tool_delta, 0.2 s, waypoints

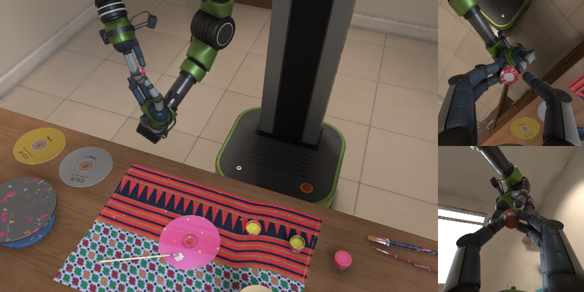R -187 610 793, -20 -98 -3, -69 12 71, 15, tips 0 -17 144, 12 16 146, -12 14 146. L -190 584 790, 19 98 12, 25 7 -97, 39, tips 0 28 145, 12 -28 146, -12 -28 146. Camera 702, 1 73 68, 100 -1 0

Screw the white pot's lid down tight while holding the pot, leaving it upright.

R500500500500500500486t500517493i500486495m500487495 L500500500t500499500i500500500m500501500
